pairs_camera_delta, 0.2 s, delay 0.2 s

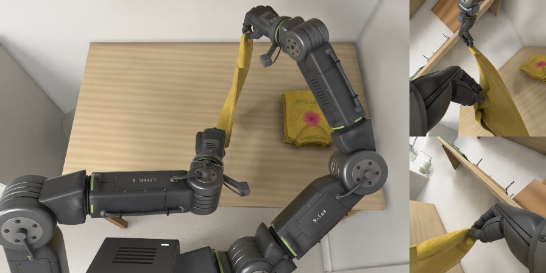R 110 -265 837, -21 5 98, -52 -85 -7, 0, tips 14 32 105, 17 45 106, 4 42 106, -10 38 103, -23 39 92. L 32 22 783, 8 11 99, -10 99 -10, 0, tips 11 -33 105, 17 -45 106, 6 -45 106, -11 -39 102, -23 -40 91. Base. Camera 1952, -4 -41 -91

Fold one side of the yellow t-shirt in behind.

R: position x=-2 y=+3 z=+15 rotation rx=-0.4 ry=+0.1 rz=-0.6 thumb thumb_x=+3 thumb_y=+36 thumb_z=-21 index index_x=-1 index_y=-22 index_z=-11 middle middle_x=+1 middle_y=-11 middle_z=-6 ring ring_x=+0 ring_y=+0 ring_z=+0 little little_x=+0 little_y=+0 little_z=+0 | L: position x=+7 y=+3 z=+14 rotation rx=-0.8 ry=-0.2 rz=-0.4 thumb thumb_x=+7 thumb_y=-36 thumb_z=-21 index index_x=-1 index_y=+21 index_z=-10 middle middle_x=-1 middle_y=+12 middle_z=-6 ring ring_x=+0 ring_y=+1 ring_z=+0 little little_x=+0 little_y=+0 little_z=+0 | base forward=+0 left=+0 turn_left=+0.0
